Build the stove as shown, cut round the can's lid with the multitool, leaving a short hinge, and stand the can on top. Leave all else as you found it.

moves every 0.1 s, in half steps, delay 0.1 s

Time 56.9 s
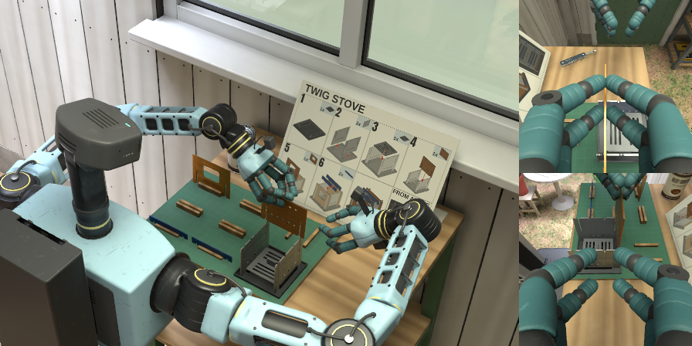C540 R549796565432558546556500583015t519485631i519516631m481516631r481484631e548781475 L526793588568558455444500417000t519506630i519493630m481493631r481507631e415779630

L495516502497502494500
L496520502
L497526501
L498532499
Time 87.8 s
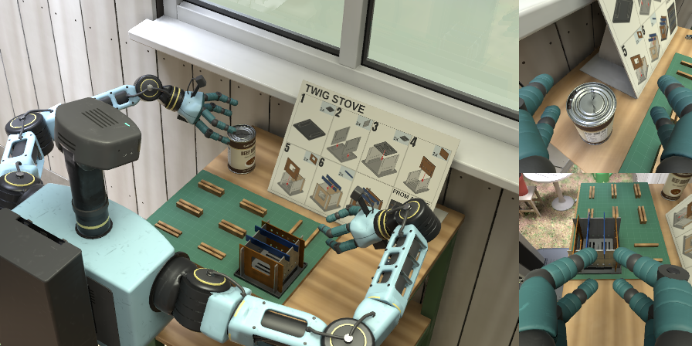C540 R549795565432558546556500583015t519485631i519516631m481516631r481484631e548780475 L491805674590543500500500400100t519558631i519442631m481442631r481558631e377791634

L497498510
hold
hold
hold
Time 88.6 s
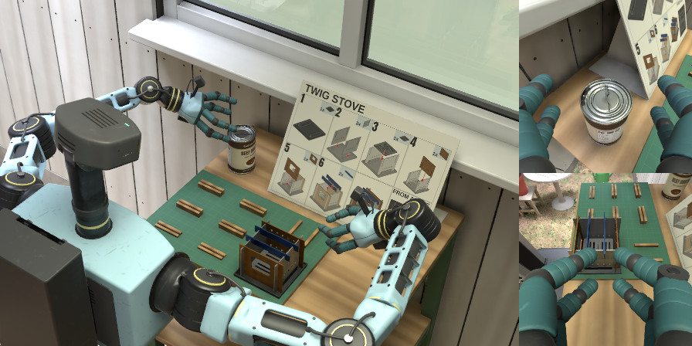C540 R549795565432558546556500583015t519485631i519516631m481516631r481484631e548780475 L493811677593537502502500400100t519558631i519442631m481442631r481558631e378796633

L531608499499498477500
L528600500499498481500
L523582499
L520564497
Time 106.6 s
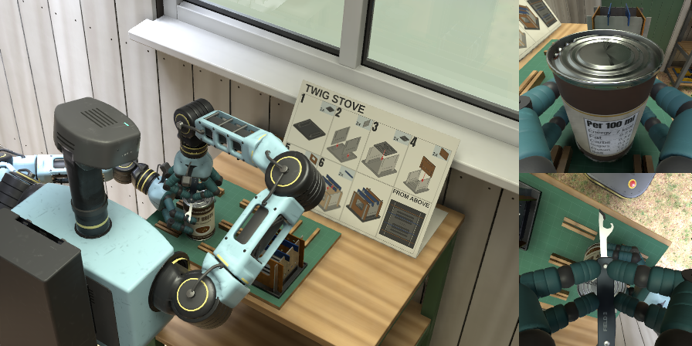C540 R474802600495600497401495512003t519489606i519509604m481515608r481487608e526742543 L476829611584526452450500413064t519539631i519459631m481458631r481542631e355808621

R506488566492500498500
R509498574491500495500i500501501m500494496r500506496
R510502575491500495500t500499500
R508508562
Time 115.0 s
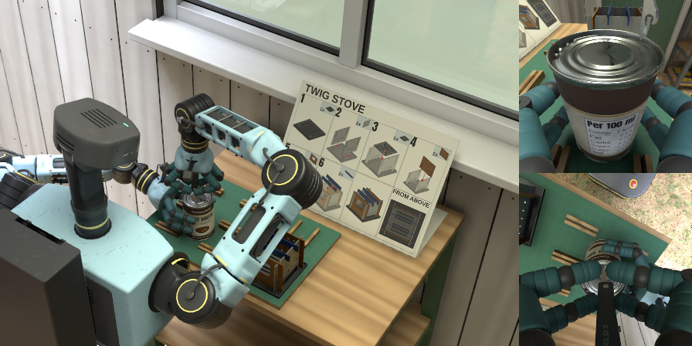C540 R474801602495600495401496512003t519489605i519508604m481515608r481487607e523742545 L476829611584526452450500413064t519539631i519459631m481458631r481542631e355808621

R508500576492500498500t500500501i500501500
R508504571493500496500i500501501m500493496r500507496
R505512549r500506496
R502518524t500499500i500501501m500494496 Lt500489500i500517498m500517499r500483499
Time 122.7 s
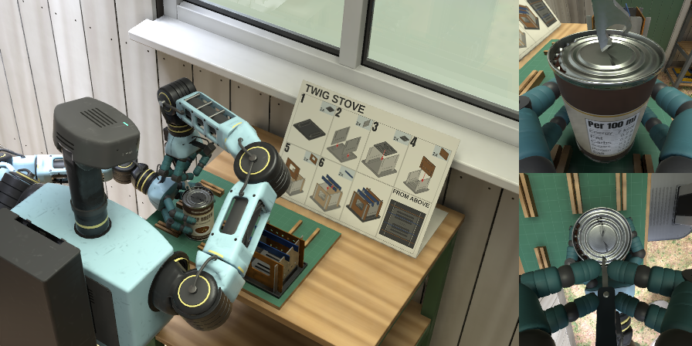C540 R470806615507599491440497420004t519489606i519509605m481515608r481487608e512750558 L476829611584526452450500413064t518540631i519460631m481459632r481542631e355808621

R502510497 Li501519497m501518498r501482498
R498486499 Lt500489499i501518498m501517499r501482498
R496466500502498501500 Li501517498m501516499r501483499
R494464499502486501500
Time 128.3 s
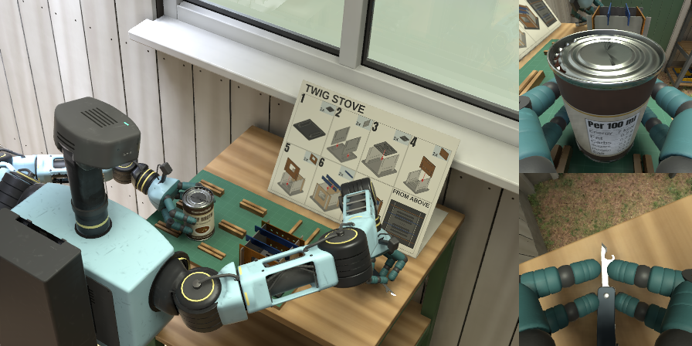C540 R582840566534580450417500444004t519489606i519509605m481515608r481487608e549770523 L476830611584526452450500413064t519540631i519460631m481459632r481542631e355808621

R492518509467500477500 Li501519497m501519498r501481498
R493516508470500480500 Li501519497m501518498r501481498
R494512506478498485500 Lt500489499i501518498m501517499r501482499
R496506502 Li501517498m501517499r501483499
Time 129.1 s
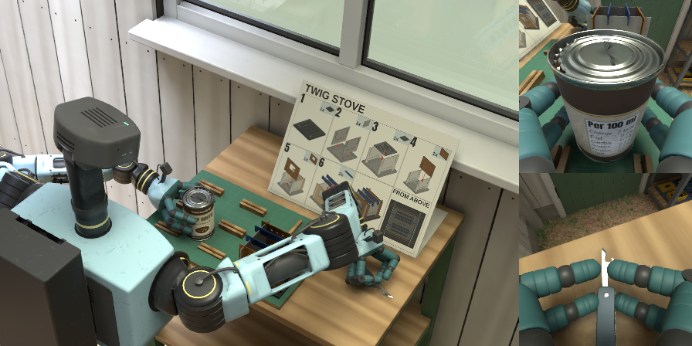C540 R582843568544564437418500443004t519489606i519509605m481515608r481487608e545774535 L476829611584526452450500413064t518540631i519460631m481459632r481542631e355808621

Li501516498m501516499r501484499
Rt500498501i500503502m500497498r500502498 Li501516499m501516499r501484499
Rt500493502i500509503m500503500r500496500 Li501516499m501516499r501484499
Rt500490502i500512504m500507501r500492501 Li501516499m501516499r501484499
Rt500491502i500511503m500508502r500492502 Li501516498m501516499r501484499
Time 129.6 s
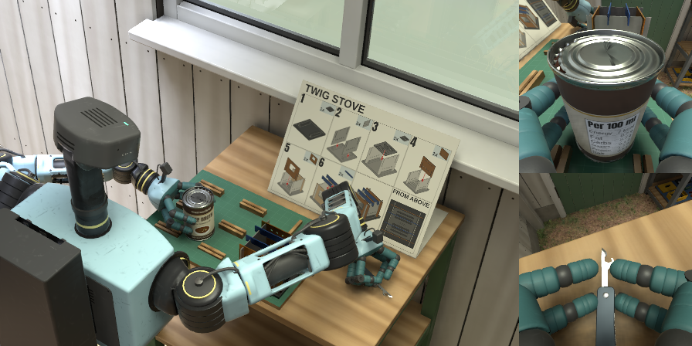C540 R581843568544564437418500443020t519482608i519517608m481517607r481483607e545774535 L476829611584526452450500413064t518540631i519460631m481459632r481542631e355808621

Rm500508502r500492502
Rr500493502
Rm500505502r500494502
Rm500504502r500495502
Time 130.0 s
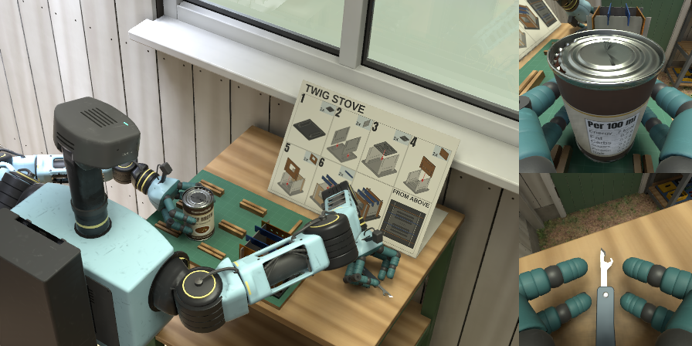C540 R581843568544564437418500443028t519478609i519522609m481523609r481477609e545774535 L476829611584526452450500413064t518540631i519460631m481459632r481542631e355808621

Rm500504502
hold
Rm500503502
Rr500498502
Rm500502502
Rr500499502
R499502497m500501502
R494502506
R488502514r500500501
R484504521
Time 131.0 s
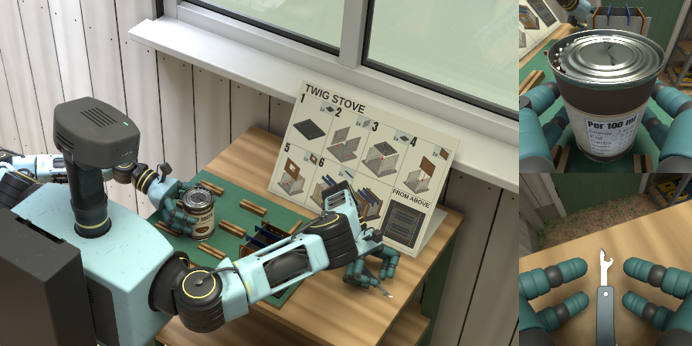C540 R581843568544564437418500443028t519478609i519522609m481523610r481476610e544774536 L476829611584526452450500413064t518540631i519460631m481459632r481542631e355808621

R483506522m500500501
R485508522r500501500
R486508520
R490510513r500501500
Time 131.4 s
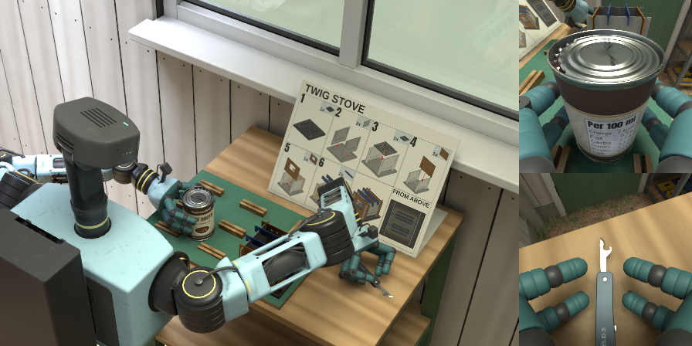C540 R579843572543564437418500443028t519478609i519522609m481523610r481477610e543775539 L476829611584526452450500413064t518540631i519460631m481458632r481542631e355808621

Rm500500501
hold
Rm500500501r500501500
hold
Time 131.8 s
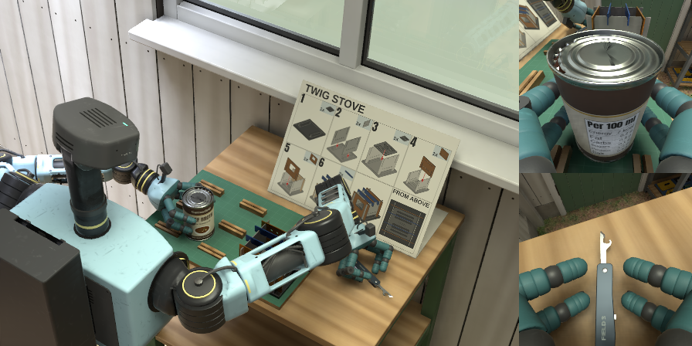C540 R578843573543564437418500443028t519478609i519522609m481522609r481478609e542775539 L476829611584526452450500413064t518540631i519460631m481458632r481542631e355808621

Rm500499500
Rt500505500i500495500m500494500r500506500
hold
Rt500505500
Rt500505500i500495500m500495500r500505500
Rt500505500i500495500m500495500r500505500
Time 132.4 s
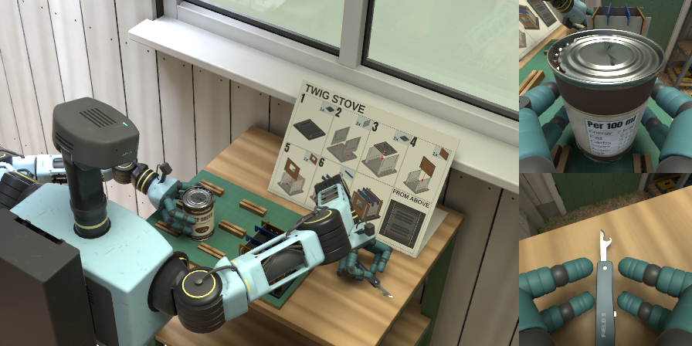C540 R577843573543565437418500443018t519484609i519517609m481518609r481482609e542775539 L476829611584526452450500413064t518540631i519460631m481458632r481542631e355808621

Rm500495500r500505500
Rt500501499i500499499m500498499r500502499
Rt500503498i500495497m500494497r500506497
Rt500505496i500492494m500491494r500510494
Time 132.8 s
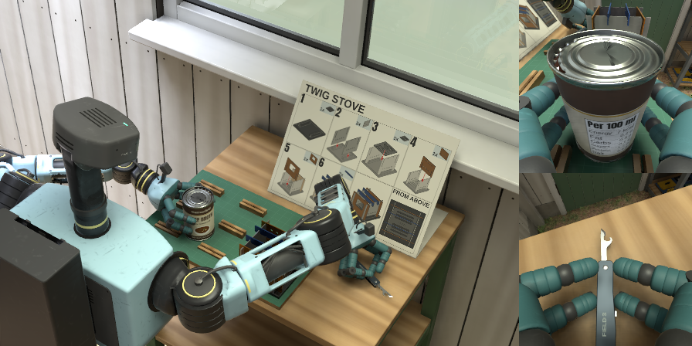C540 R578843573543565437418500443010t519487608i519513608m481515608r481485608e542775539 L476829611584526452450500413064t518540631i519460631m481458632r481542631e355808621

Ri500491494m500490494r500510494
Rt500504497i500494496m500491495
Rt500496503i500505505m500498502r500501502
hold
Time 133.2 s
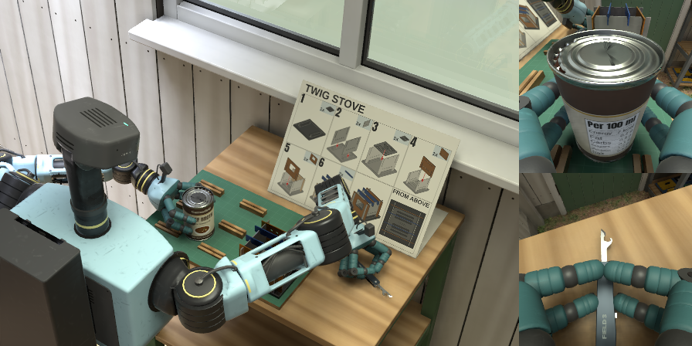C540 R578843573544564437418500443000t519492605i519506604m481514607r481486607e542775539 L476829611584526452450500413064t518540631i519460631m481458632r481542631e355808621

Rm500498503r500502503
Rm500497502
R502504497t500500501m500497502
R502496497r500503501
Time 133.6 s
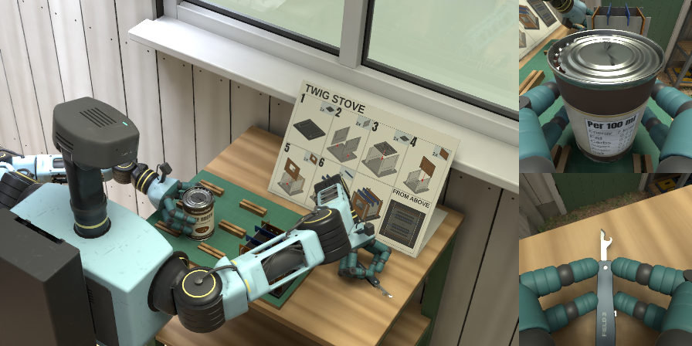C540 R577843574544565437418500443009t519487609i519512609m481514609r481486610e542775540 L476829611584526452450500413064t518540631i519460631m481458632r481542631e355808621

R502482497
R500454496m500496500r500504500
R497420498r500505498
R489390503m500495497e498440492
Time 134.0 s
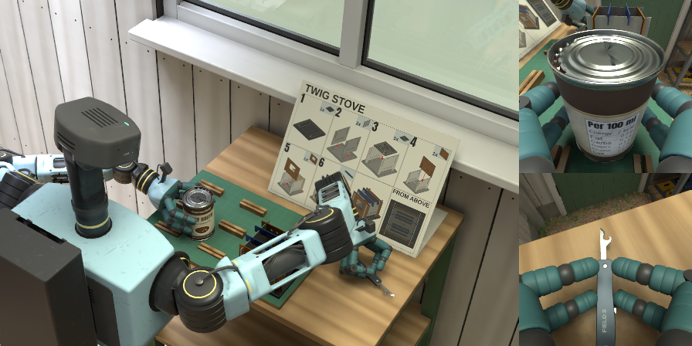C540 R577835573544564437418500443009t519488609i519513609m481514612r481485612e543772538 L476829611584526452450500413064t518540631i519460631m481458632r481542631e355808621

R481372510r500505497
R475362516m500494496r500506496
R469358519m500494495r500506495e476430505
R459360523502502501500e464420514
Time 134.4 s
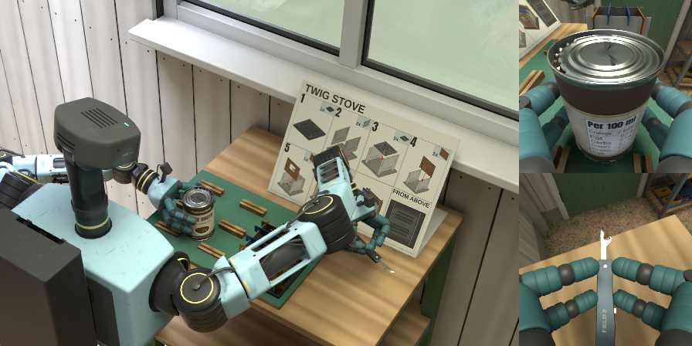C540 R574814576544565437418500443009t519488609i519513609m481514611r481486611e541761536 L476829611584526452450500413064t518540631i519460631m481458632r481542631e355808621

R447366528503504502500m500494495r500506495e449412521
R422390536510508506500m500494495r500507495e442418525
R398420541517512510500m500494494r500507494e445434524
R379454546525516512500m500493494e456456521
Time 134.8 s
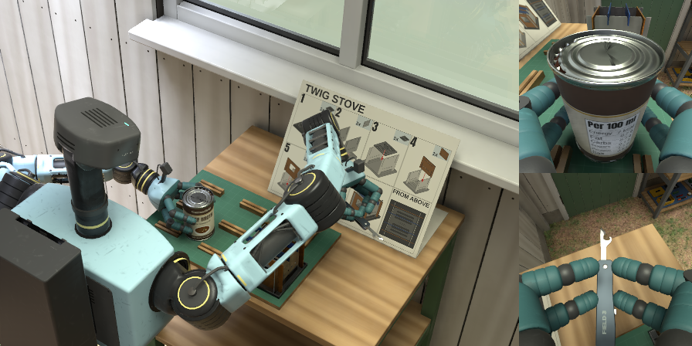C540 R563799581540568439416501445009t519488609i519513609m481514610r481486610e533748539 L476829611584526452450500413064t518540631i519460631m481458632r481542631e355808621

R368478549529518514500r500507494e467472518
R363494551531518515500e474484517
R361500550531520518500e477490517
R361502550533520519500m500492495r500508495
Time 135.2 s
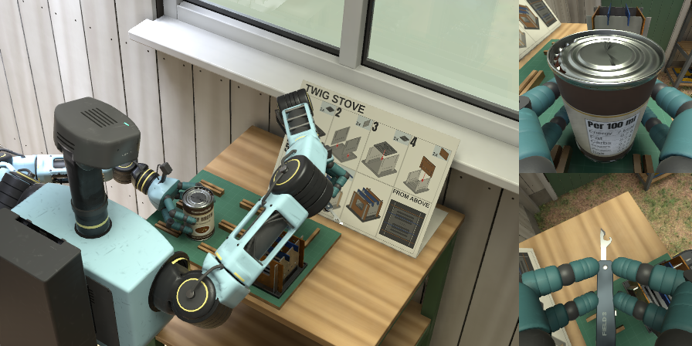C540 R542796589530580448412503453009t519488609i519513609m481514609r481486609e528743541 L476829611584526452450500413064t518540631i519460631m481458632r481542631e355808621

R361502550534520517500
R360502552534520517500
R360504552534520517500
R358504551533518519500m500491494r500509494
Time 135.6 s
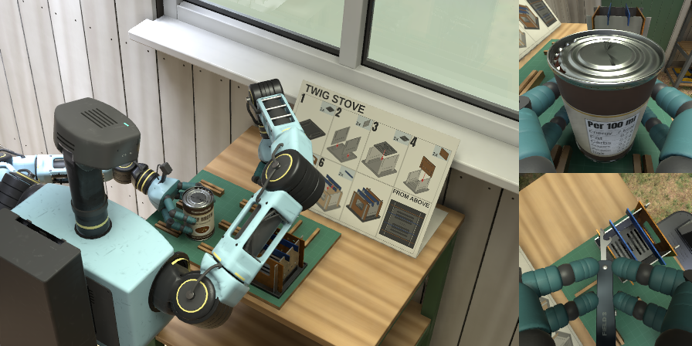C540 R520797597518590460407503463009t519488609i519513609m481514609r481486609e525742544 L476829611584526452450500413064t518540631i519460631m481458632r481542631e355808621

R359504549533518519500
R359504549533518519500
R361504550533520519500
R361504550533520519500m500490494e466490520
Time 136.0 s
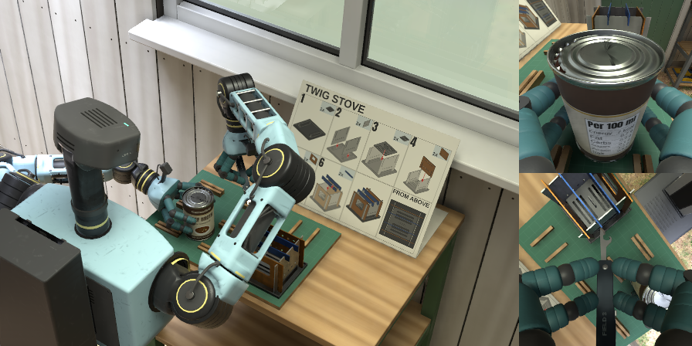C540 R498797605507597475404500472009t519488609i519513609m481514609r481486609e520741547 L476829611584526452450500413064t518540631i519460631m481458632r481542631e355808621

R367504548533518519500r500510494
R382502541528516516500
R406502532523512513500
R441500519516508509500
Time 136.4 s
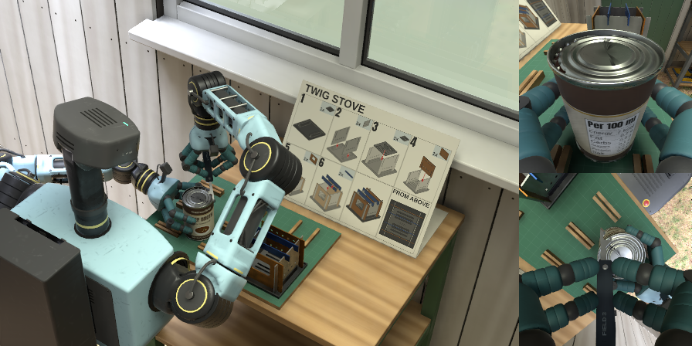C540 R477798613498600491402496481009t519488609i519513609m481514609r481486609e514739550 L476829611584526452450500413064t518540631i519460631m481458632r481542631e355808621

R469500510m500489494
Rm500489493r500511493
hold
hold
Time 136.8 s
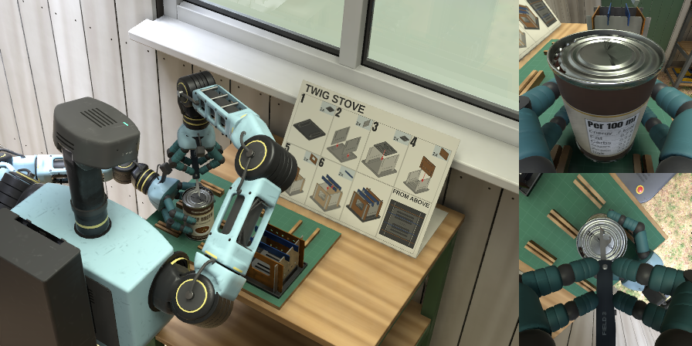C540 R475798614496600493402495482009t519488609i519513609m481514610r481486609e513739550 L476829611584526452450500413064t518540631i519460631m481458632r481542631e355808621

hold
R499512497m500489492
R499526497m500488492r500512493
R500532496
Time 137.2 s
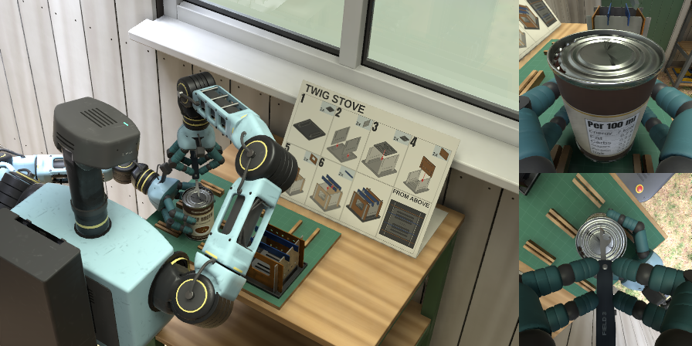C540 R474800614496600493402495482009t519488609i519513609m481514610r481486610e514740550 L476829611584526452450500413064t518540631i519460631m481458632r481542631e355808621

R500528491
R502520488r500512492
R502512488
R501506489m500488491r500513491
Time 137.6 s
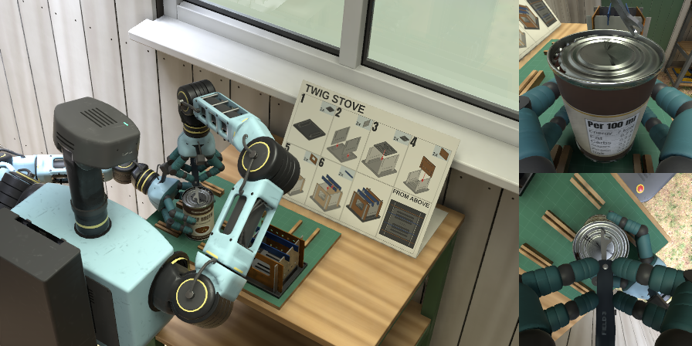C540 R475804613496600493402494482009t519488609i519513609m481514610r481486610e515740550 L476829611584526452450500413064t518540631i519460631m481458632r481542631e355808621

hold
Rm500487491
hold
Lt501490500i499516499m499516499r499484499
hold
R502498497m500487490r500513490 Li499516499m499516499r499484499
R503500495 Lt500490499i499517498m499517498r499483498
R506500494501500503500 Lt500489499i499519497m499518498r499482498
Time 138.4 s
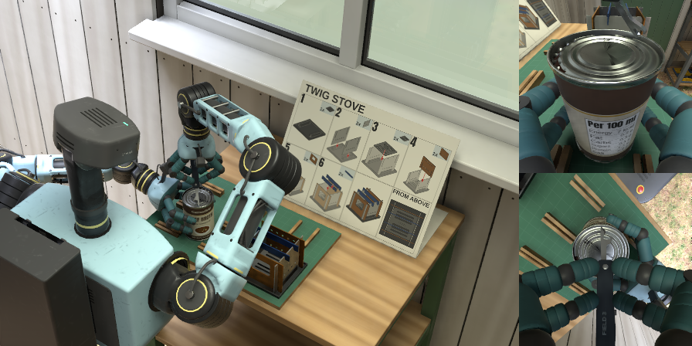C540 R475804612496600493402494482009t519488609i519513609m481514610r481487610e515740550 L476830611584526452450500413064t519540631i519460631m481458632r481542631e355808621

R505500491m500486490r500514490 Lt500488499i499520497m499519498r499481498
R504498489 Li499519497m499518498r499482498
R503494483 Lt500489499i499518497m499517498r499482498
R504488477m500486490r500514489 Li499517498m499517499r499483499
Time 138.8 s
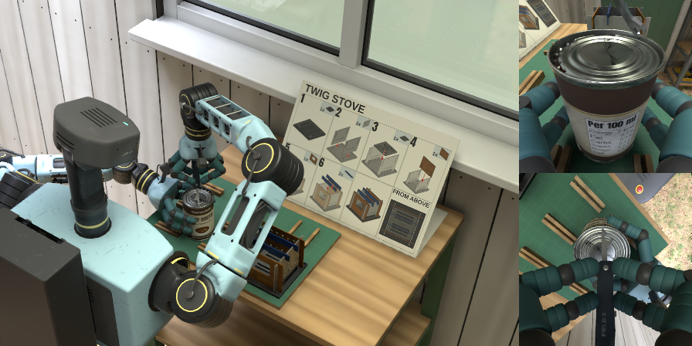C540 R475804611494600494402493482009t519488609i519513609m481513609r481487610e517740549 L476830611584526452450500413064t519540631i519460631m481459631r481542631e355808621

R505484471
R508484465498500499500 Lt500490499i499516498m499516499r499484499
R508484461m500486489 Li499517498m499516499r499484499
R508486458 Li499517498r499483498
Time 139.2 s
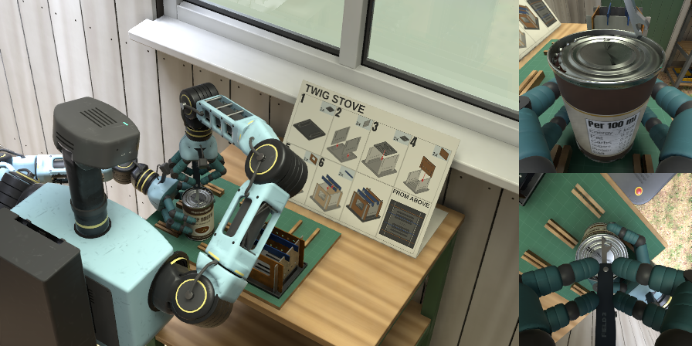C540 R476801607495600494402494482009t519488609i519513609m481513609r481487609e519738545 L476830611584526452450500413064t519540631i519460631m481459631r481542631e355808621

R506488457497500501500r500514489 Li499517498r499483498
R506492457m500485490 Li499517498r499483498
R507494460496500500500
R505498466
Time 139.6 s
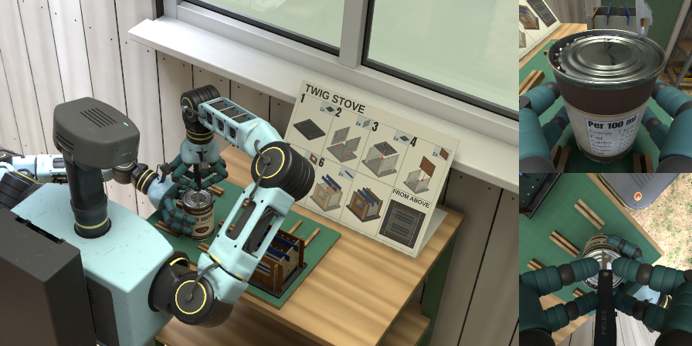C540 R477799602494600493402493482009t519488609i519513609m481513609r481487609e522736541 L476830611584526452450500413064t519540631i519460631m481459631r481542631e355808621

R504508477m500485489 Li499516498m499515499r499484499
R503518486r500515489
R502526492
R502532497
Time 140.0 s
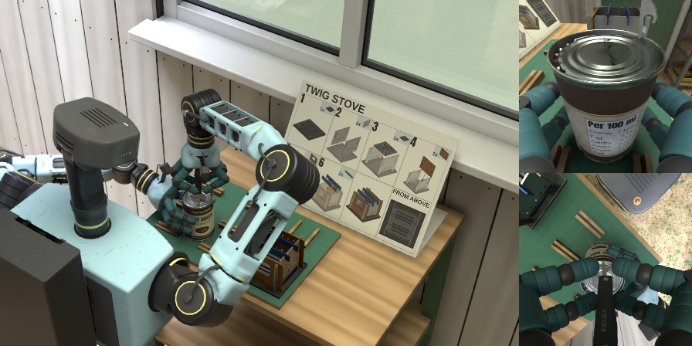C540 R478800598495600493402494482009t519488609i519513609m481513609r481487608e523736539 L476830611584526452450500413064t519540631i519460631m481459631r481542631e355808621

R501536498m500484490
R501534498
R500528496r500515490 Lt500491500i499515499r499485499
R502520497
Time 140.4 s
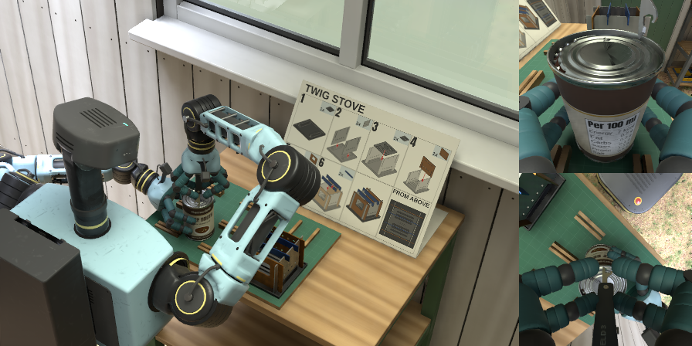C540 R478803598495600493402494482009t519488609i519513609m481513609r481487608e524737540 L476830611584526452450500413064t519540631i519460631m481459631r481542631e355808621

R502506497
R500490500r500515491 Lt500490499i500516498r499484499
R497484514497494498500 Lt500489499i500518498m500517499r500483499
R492480535495486497500
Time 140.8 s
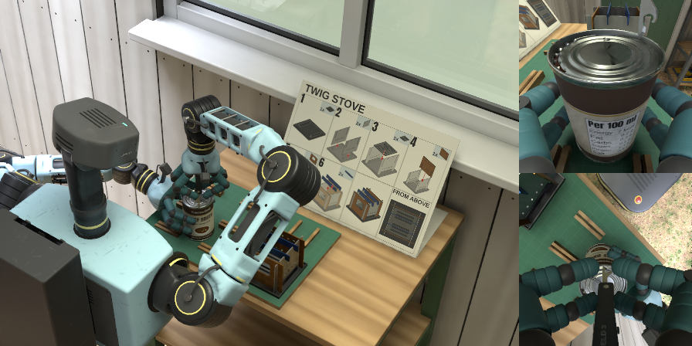C540 R478802598495600493402494482009t519488609i519513609m481513609r481487609e523737540 L476830611584526452450500413064t519540631i519460631m481459631r481542631e355808621

R485484554496478495500m500483489
R482492568496472495500m500483488
R480500571498470495500r500516489
R482506568498472495500
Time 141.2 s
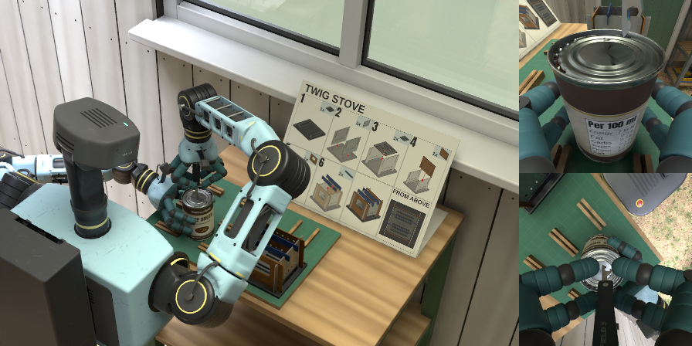C540 R475800608499599489405495469009t519488609i519513609m481513611r481487610e516740549 L476830611584526452450500413064t519540631i519460631m481459631r481542631e355808621

R488512546500480496500m500483487
R493518524
R499516506m500484486r500516488
hold
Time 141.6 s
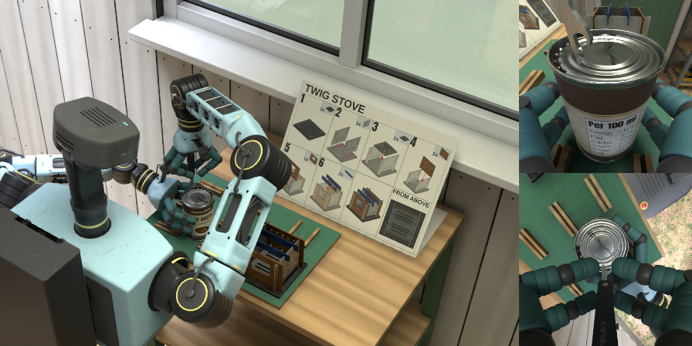C540 R473802614501599488408497461009t519488609i519513609m481513610r481487610e511743554 L476830611584526452450500413064t519540631i519460631m481459631r481542631e355808621

Rm500484486 Lt500490499i500516498m500516499
Rm500484486r500516488
hold
Rr500516488
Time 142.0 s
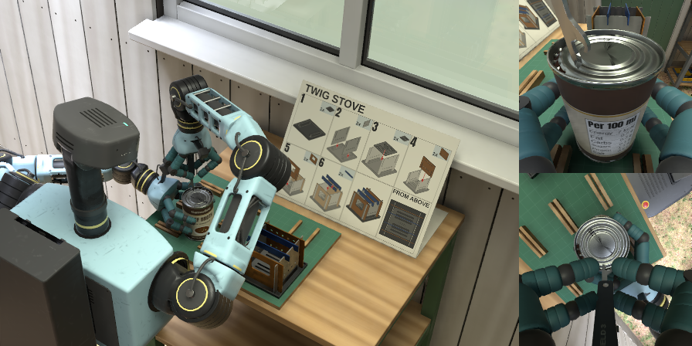C540 R473802614501599489408497461009t519488609i519513609m481513609r481487609e511743554 L476830611584526452450500413064t519540631i519460631m481459631r481542631e355808621

R501504498 Lm500515499r500484499
R498500503
R495496509501500498500m500483486
R494494510
R497498510
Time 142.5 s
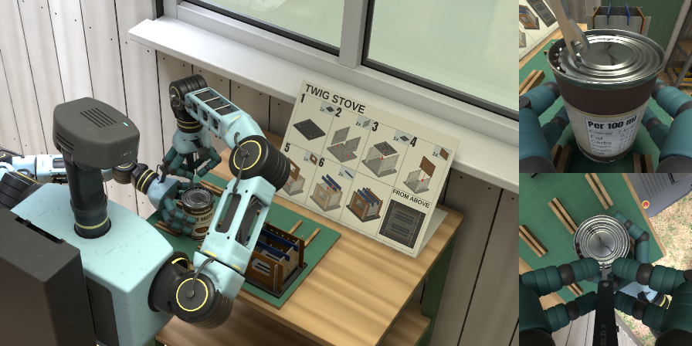C540 R473802615502599489408497461009t519488609i519513609m481513610r481487609e509743555 L476830611584526452450500413064t519540631i519460631m481459631r481542631e355808621

R499506502
R502518497m500483485r500516487
R503526495
R504532493
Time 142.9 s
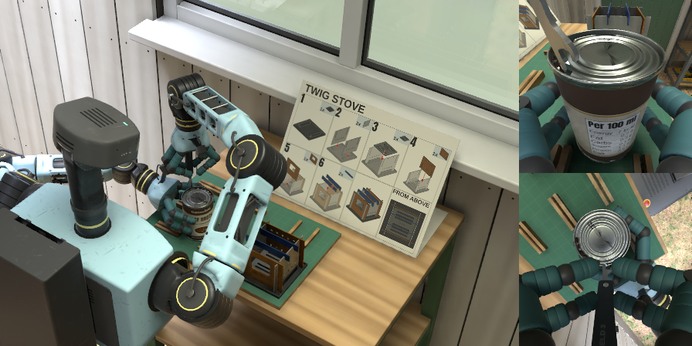C540 R472803616502600490408498461009t519488609i519513609m481513609r481487609e509743555 L476830611584526452450500413064t519540631i519460631m481459631r481542631e355808621

Rr500516488
R503526495
R500492500r500517488 Lt499491500i500515499m500514499r500485499
R497476501498496499500
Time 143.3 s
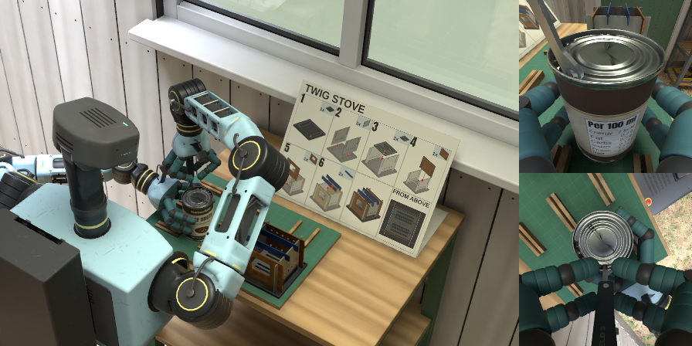C540 R473805616502600490408498461009t519488609i519513609m481513608r481487609e510744555 L476830611584526452450500413064t519540631i519460631m481459631r481542631e355808621

R495472502498484499500m500483487
R492476498498470499500
R492488493500460500500m500482486 Lt500489499i500517498m500517499r500483499
R493498492500458500500 Lt500488499i500518498r500482498
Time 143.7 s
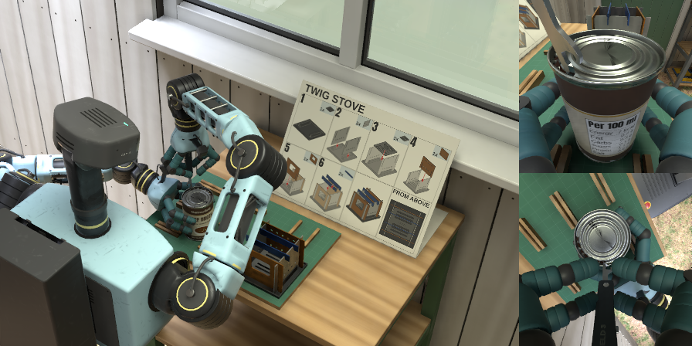C540 R472802616503599490412498452009t519488609i519513609m481513609r481487609e509743556 L476830611584526452450500413064t518540631i519460631m481459631r481542631e355808621

R498508492500468500500
R499518493 Lt500489499
R502526492 Li500517498r500483499
R504532493 Lt500490499m500516499
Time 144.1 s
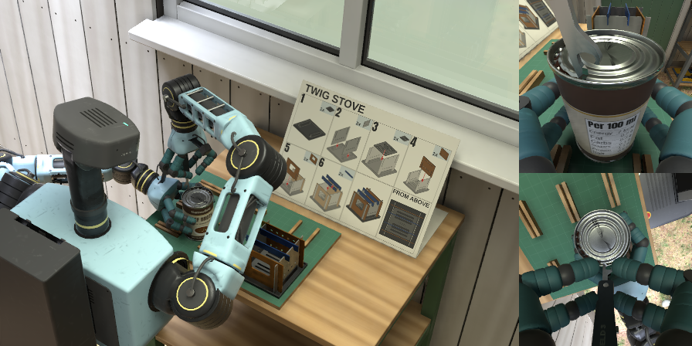C540 R471803615505599491421498438009t519488609i519513609m481513609r481487609e509744556 L476830611584526452450500413064t519540631i519460631m481458632r481542631e355808621

Rm500482486 Li500516499r500484499
R505528496r500517488 Lm500515499r500485499
R500492500 Lt500491500i500515499
R497476501
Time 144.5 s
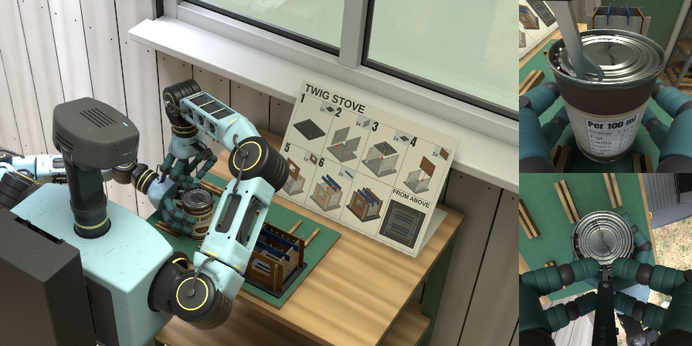C540 R472805615505599491422498438009t519488609i519513609m481513609r481487609e510745556 L476830611584526452450500413064t519540631i519460631m481458632r481542631e355808621

R497474501
R497478501r500518487 Lt500490499i500516498m501516499r500484499
Lt500488499i500518498m501518499r500482499
Li500519497m501518498r500481498
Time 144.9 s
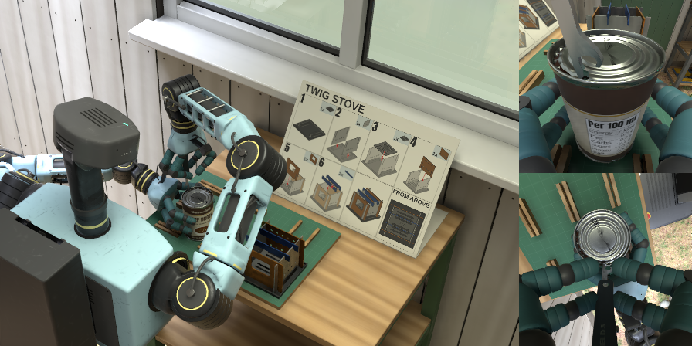C540 R471802615505599490421498438009t519488609i519513609m481513610r481487610e509744556 L476830611584526452450500413064t519540631i519460631m481459632r481542631e355808621

Rm500481485
Lt500489499i501518498m501517498r500482498
R501498498502498501500r500518486 Lt500490499i501516498m501516499r500483499
R500498496502484501500 Lm501515499r500484499
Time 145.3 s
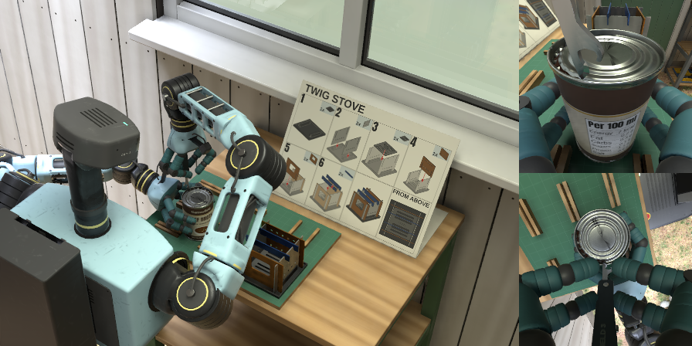C540 R471802616505599490422498438009t519488609i519513609m481513610r481487610e509744556 L476830611584526452450500413064t519540631i519460631m481459631r481542631e355808621

R497498494503470499500m500481484e499494497 Lm501515499
R494500490501460498500 Li501515499m501515499
R493502492501458498500r500518485 Lm501515499
R496510491500468500500
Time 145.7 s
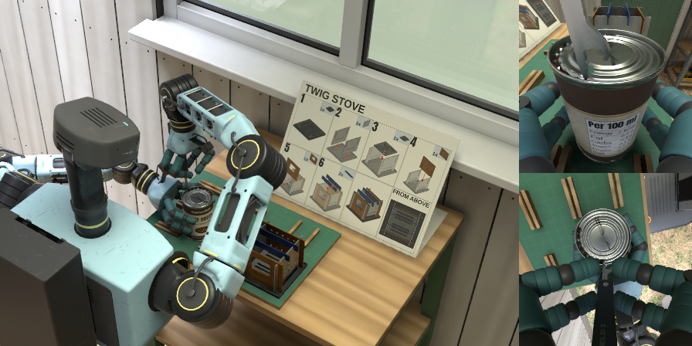C540 R471802615507599492432499427009t519488609i519513609m481513610r481487610e509743555 L476830611584526452450500413064t519540631i519460631m481459631r481542631e355808621

R499518493
R504526493
R506532494m500481483r500518485
R506532494
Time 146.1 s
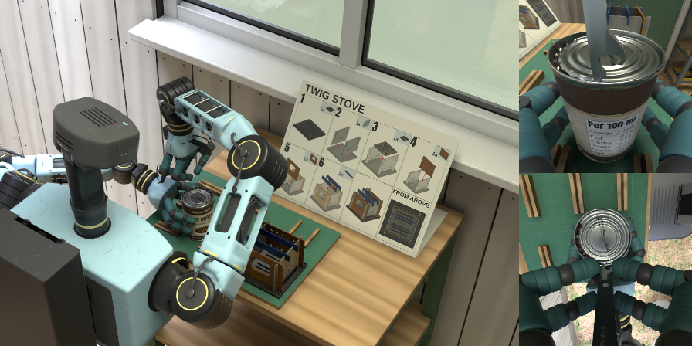C540 R470803614507600494440499420009t519488609i519513609m481512609r481487609e510743555 L476830611584526452450500413064t519540631i519460631m481458632r481542631e355808621

R506528497498500499500m500482484
R500492500
R496476500499498497500
R497474498499486497500
